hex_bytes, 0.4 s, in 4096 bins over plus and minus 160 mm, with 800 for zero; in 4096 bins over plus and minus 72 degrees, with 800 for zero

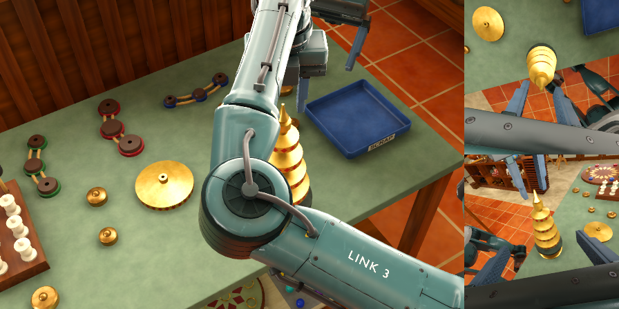R 113 604 719, -37 50 -78, -90 0 43, 110. L 50 587 586, 0 100 0, 100 0 1, 40. Base. Camera 891, -4 77 64, 100 5 0

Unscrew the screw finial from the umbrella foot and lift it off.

80080080080080080000081F7FB9C3800800800A24800800800
